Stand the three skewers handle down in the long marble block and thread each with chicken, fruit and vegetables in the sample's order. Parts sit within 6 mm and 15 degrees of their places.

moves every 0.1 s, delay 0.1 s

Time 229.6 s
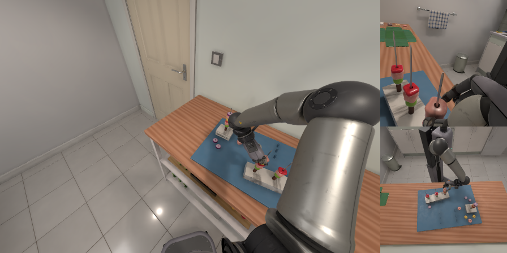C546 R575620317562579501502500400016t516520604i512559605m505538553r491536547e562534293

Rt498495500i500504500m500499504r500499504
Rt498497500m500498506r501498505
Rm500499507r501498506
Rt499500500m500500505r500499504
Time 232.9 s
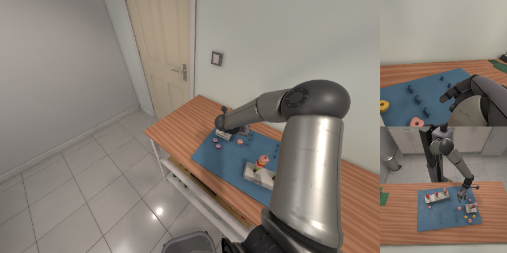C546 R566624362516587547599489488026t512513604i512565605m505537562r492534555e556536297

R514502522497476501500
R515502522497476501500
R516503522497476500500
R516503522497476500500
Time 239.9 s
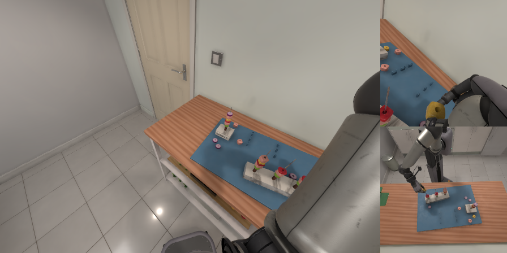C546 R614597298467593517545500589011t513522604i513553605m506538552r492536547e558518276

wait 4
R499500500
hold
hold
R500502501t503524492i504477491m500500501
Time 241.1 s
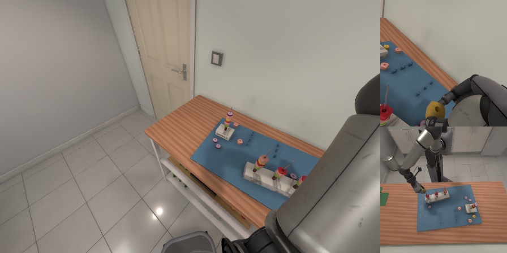C546 R615600299467593517545500589009t515524604i513553605m506538553r492536547e560519276

R498519500e509510510
R498530500500500501500e514517516
R499540500e520521515
R500548500e526522509
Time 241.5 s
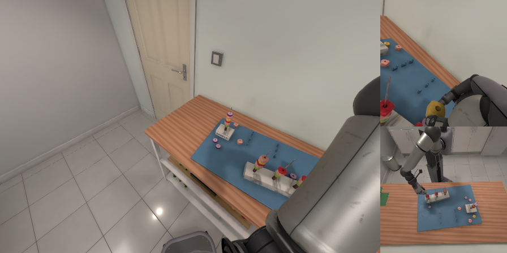C546 R615608299466593517545500589009t515524604i513553605m506538552r492536547e564523280

R500549500e527521504
R499540499
R498528500
R498515500
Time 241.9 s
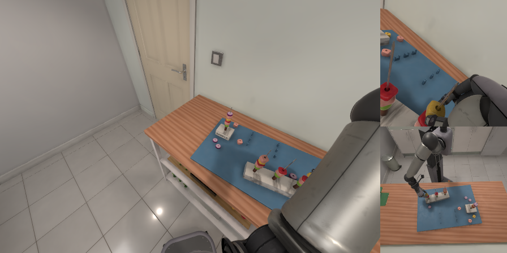C546 R614622299466592517545500589008t515524604i513553605m506538552r492536547e571529281

R498507500t500522492i504477490
Rt500508498i502492498
R499502500t500499500i499501500
Rt500498500i499502500
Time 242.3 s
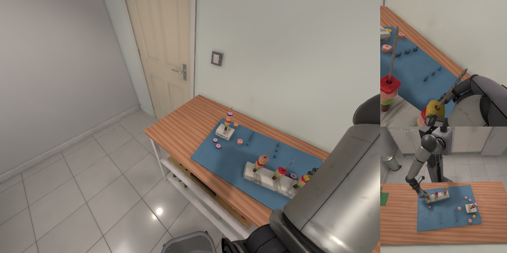C546 R615623299466593517545500589011t516523604i514554606m506538552r492536547e573530281

Rt499497500i499503500
Rt500497500i500503500
R499499500t498495500i499506500m500499504r500499504
Rt498497500m500498506r500498505
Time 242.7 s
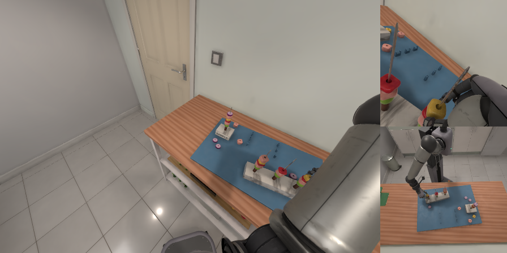C546 R614624299466593517545500589015t515520604i513557606m506538552r492536547e572530281

Rt498498500i500503500m500499507r500498505
Rm500500505r500499504
R500493500t499495500i500505499m500500504r500500503
R500482499
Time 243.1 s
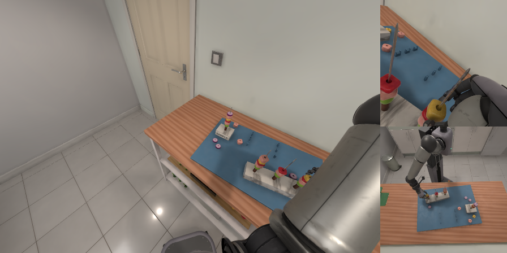C546 R614624299466593517545500589019t514517604i513562606m506536560r492533554e572530281

R500466500501501500500i500504500
R500450501501502501500r500500501
R499439504503503503500e471480497
R496433508504504506500e469480497
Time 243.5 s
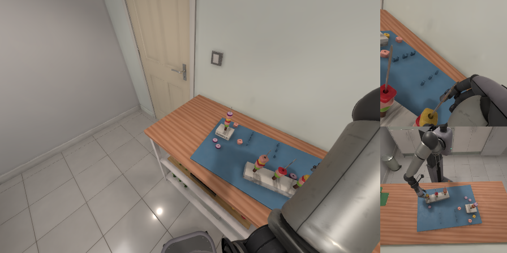C546 R615612299466592518547500588026t513513604i513566605m506536562r492534555e565524280

R491435516505506508500e467482497
R484440526505506508500e464484498
R475453537506506508500e462488501
R467469546506506508500e462493505
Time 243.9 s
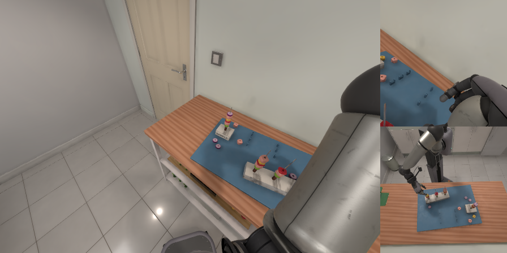C546 R612591305460588526552499585026t513513604i513566605m506536562r492534555e552518279

R463487552506506508500e465499509
R462502555506507508500e470503512
R463512557506507508500e476507514
R465519557506507509500e482509516
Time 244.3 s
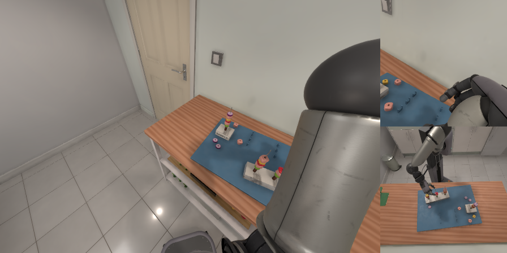C546 R600586323454582535559498581026t513513604i513566605m506536562r492534555e542519283

R469523558506506508500e488513518
R472525558506506508500e493516520
R477528559505506508500e498519522
R480530559505506507500e502523524
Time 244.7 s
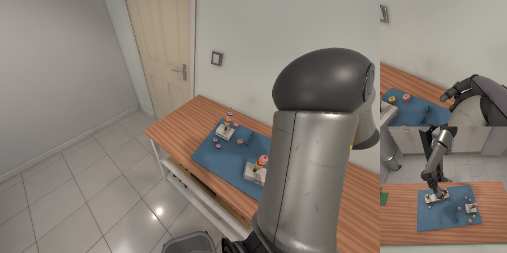C546 R589595346449574544565499576026t513513604i513566605m506536562r492534556e538524290

R484533559504505505500e505527526
R488534559503503503500e506532528
R491536559
R493538558
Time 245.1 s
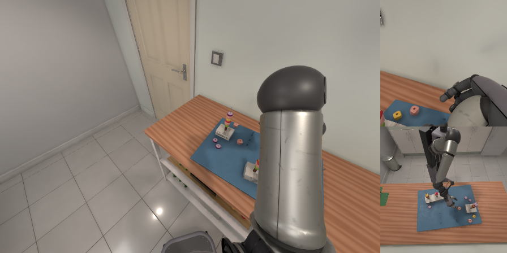C546 R584605364447570549568500573026t513513604i513566605m506536562r492534556e540534299

R494540556
R495543554
R495546551
R494550547
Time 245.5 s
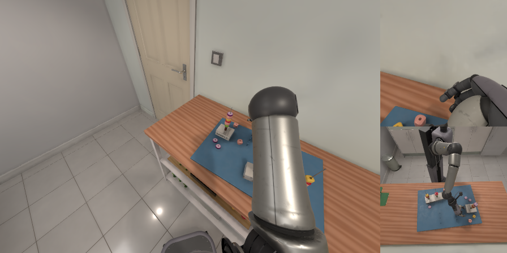C546 R582621385447569549568501573026t513513604i513566605m506536562r492534556e544549307

R494553540e511561516
R495554532e510563512
R495550522
R496540513
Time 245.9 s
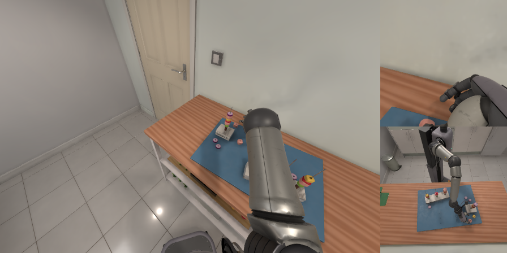C546 R580639397447569549568501573026t513513604i513566605m506536562r492534556e548569311

R498527506
R499513502
hold
hold
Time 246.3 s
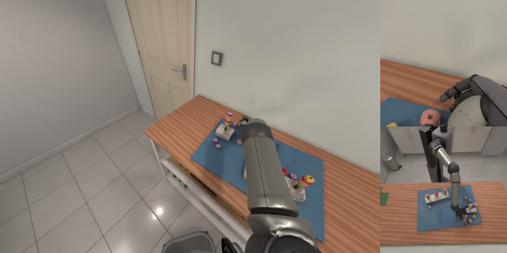C546 R579647400447569549568500573026t513513604i513566605m506536562r492534556e549576311

R499499499
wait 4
R500498498
hold
hold
hold
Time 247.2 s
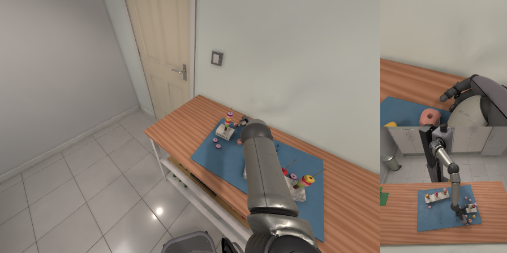C546 R580647399447569549568500573026t513513604i513566605m506536562r492534556e549576311

R497503500
R495508501
R494513502
R494514503t500505500i500496500
R495512503i500495500
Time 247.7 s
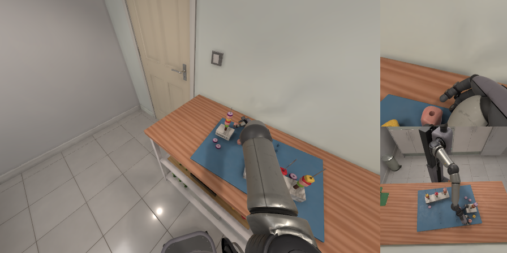C546 R578650400447569549568500573025t513513604i513566605m506536562r492534556e550580311

R497508502t500505500i500495500
R498504501t500504500i500494500
Rt500504500i500494500
R498499499i500494500
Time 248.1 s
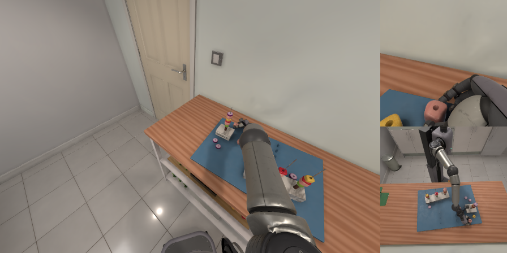C546 R577653401447569549568500573016t513519604i513559606m506536562r492534556e550583311

R499497498t500499500i500498500
R500488496t500505499i501494498r500500499
R502476492t501512497i502488496m500500498r500500498
R506464480t501517496i502485496m500500497r500500497
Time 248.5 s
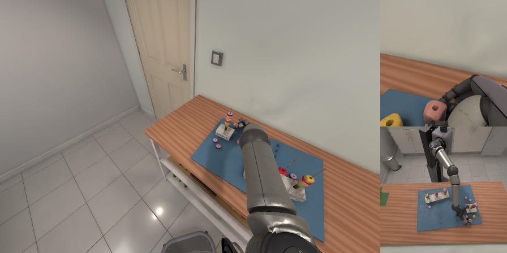C546 R578651401447569549568500573015t513519604i513556605m506536562r492534555e549579311

R510457467i502487496
R515456455i502486496m500500497r500500498e491444495
R517458448m500500497r500500498e493448492
R520463443499499500500r500500498
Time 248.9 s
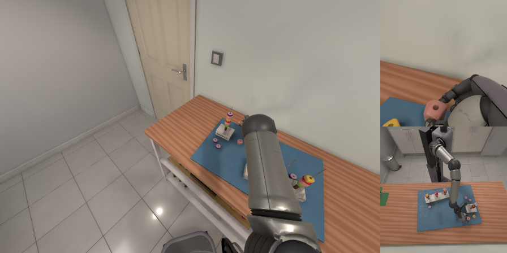C546 R581638390448569549568500573013t513520604i513555605m506536558r492534552e546561310

R520466441499498500500m500500497r500500498
R521469439500497500500
R521469438500496500500m500500498r500500498
R521470438500495500500e512472484
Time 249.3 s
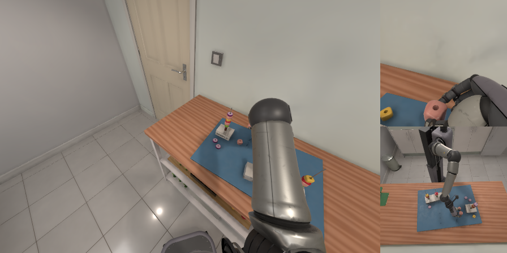C546 R589625368447570548567500575013t513520604i513555605m506536555r492534550e548547306

R521470439500494500500m500501499r500501498e512475484
R521470439500494500500e514478484
R521470439500494500500e515480483
R521470439499495501500e517482483
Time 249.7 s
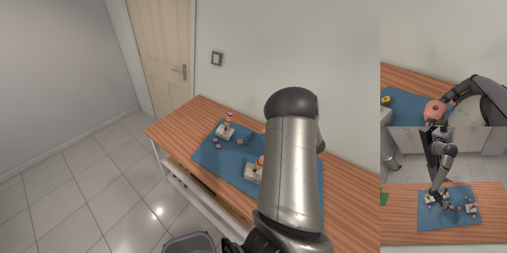C546 R597615348444570545562499579013t513520604i513555605m506537554r492535548e552539300

R521470439499495501500t502515496m500501499r500501499e517484483
R521470439e518486483
R521471439500497500500e518488483
R521473439e519490483
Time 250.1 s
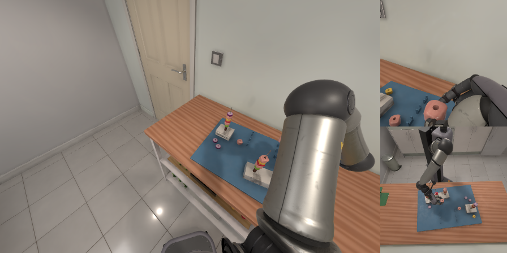C546 R604605327442570542558500581014t514521604i513555605m506538553r492536547e558534294

R520475439e521492482
R520479440e523495482
R518483444e524498483
R515489454e523500486
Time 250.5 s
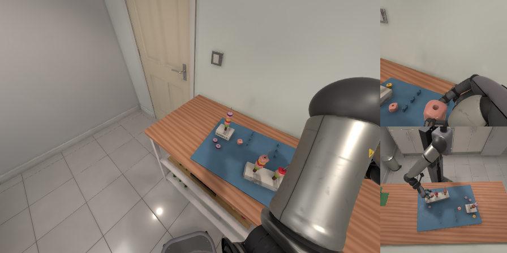C546 R610598309442570542558500582014t514521604i513555605m506538553r492536547e565531288

R511494466e519502489
R506498480
hold
hold
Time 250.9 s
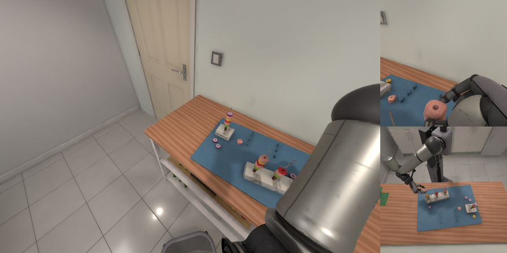C546 R614597298441569542558500582014t514521604i513555605m506538553r492536547e569532286

hold
R499499500
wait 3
R499500501
hold
hold
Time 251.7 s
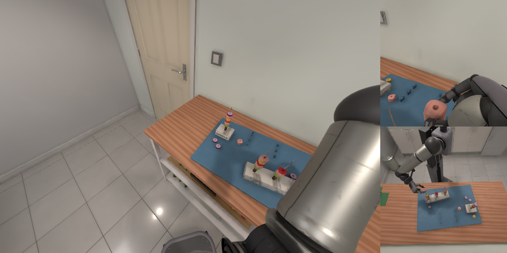C546 R614597298441569542558500582014t514521604i513555605m506538553r492536547e569532286

hold
R499502499t501517495i502484495r500501500
R500505499t501519494i502483494
R500508499t501520494i502482494
R500510500500499500500i503481494
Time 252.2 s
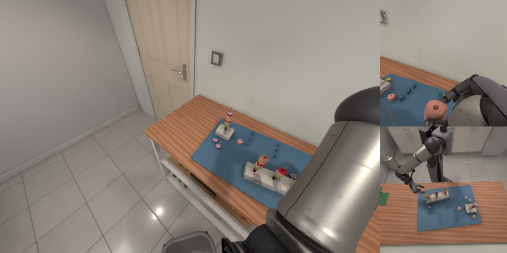C546 R614598298441569542558500582013t514521604i512555605m506538553r492537547e570532285

R499513500
R499518500
R499526500
R499533500
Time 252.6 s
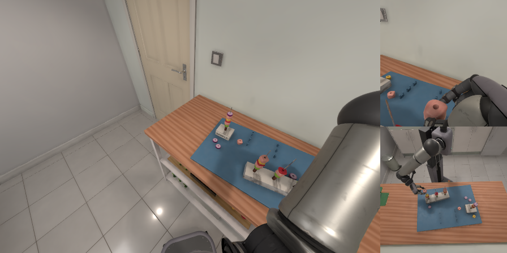C546 R615604298441569541557500582013t515521604i513555605m506538553r492537547e574534285

R499538500e517518501
R499539500
R499533500
R499524500
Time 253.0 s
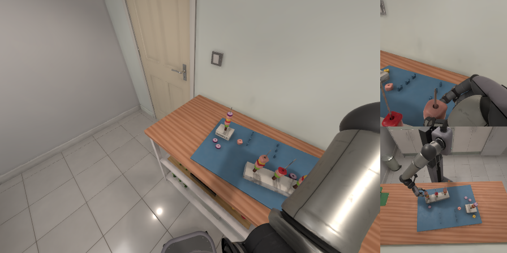C546 R615616298441569541557500582013t515521604i513555605m506538553r492537547e579540285

R499515500
Rt498515496i502486496
Rt500505499i501495499
R498502500t500499500i500501500
